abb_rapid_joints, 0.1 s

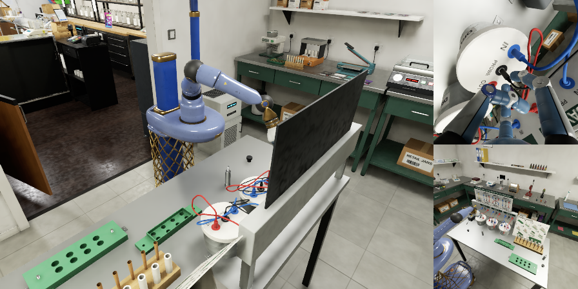R joints -133 -53 -117 92 -73 39 40, 696 -52 153, 54 3 -84, 84 3 54, 26, tips 0 29 102, 15 9 146, -15 8 146. Torso joints 580. Base. Camera 1104 -984 794, -56 65 -51, 75 66 2
MoveAbsJ [-133.3,-53.4,-116.8,92.3,-72.8,38.9,40.0], vmax, fine, tool0;
g_MoveTo 25.7;
Set_thumb [0.0,28.6,102.1];
Set_index [14.8,8.7,146.4];
Set_middle [-14.7,8.4,146.4];
Set_torso [580.4];
Set_base [0.0,0.0,0.0];

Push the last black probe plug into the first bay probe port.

MoveAbsJ [-131.7,-51.4,-115.3,94.5,-71.8,39.2,40.3], vmax, fine, tool0;
g_MoveTo 25.5;
Set_thumb [0.0,28.5,102.3];
Set_index [15.0,9.1,146.6];
Set_middle [-15.3,8.3,146.2];
